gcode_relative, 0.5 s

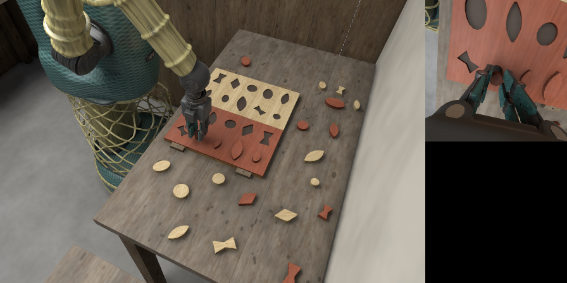R 547 -235 59, 0 0 -100, 100 4 0, 24. Base. Camera 906 -813 852, -29 55 -78, 88 47 0

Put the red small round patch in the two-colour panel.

G91 G1 X-1.6 Y0.9 Z-3.1 A0.0 B0.0 C0.0 S1.0
